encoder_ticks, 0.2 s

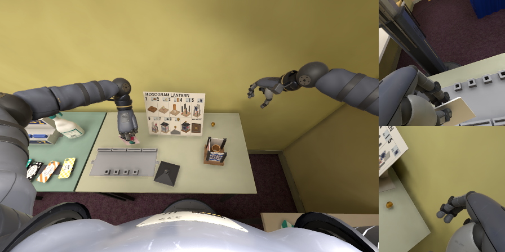R joints 85 63 -97 99 80 -43 9, 575 -281 291, 0 0 -100, 87 50 0, 55, tips 15 12 124, 24 82 126, 7 82 125, -10 40 66, -21 39 59. L joints 77 44 -103 79 109 -96 -127, 435 300 179, -5 15 -99, 96 29 -1, 0, tips 15 -39 124, 24 -50 125, 7 -52 125, -10 -41 58, -21 -41 52. Torso joints 786. Base. Camera 121 2 756, 55 2 -84, 4 -100 0
3019,2769,950,3179,2962,1557,2155,55,15,12,124,24,82,126,7,82,125,-10,40,66,-21,39,59,2920,2553,872,2951,3288,958,607,0,15,-39,124,24,-50,125,7,-52,125,-10,-41,58,-21,-41,52,786,0,0,2048

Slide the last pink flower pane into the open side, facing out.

3017,2769,949,3178,2963,1559,2154,55,15,12,124,24,82,126,7,81,125,-10,40,66,-22,39,59,2921,2522,890,2970,3342,998,731,0,16,-51,119,22,-43,122,6,-46,122,-11,-42,57,-21,-41,52,787,0,0,2048
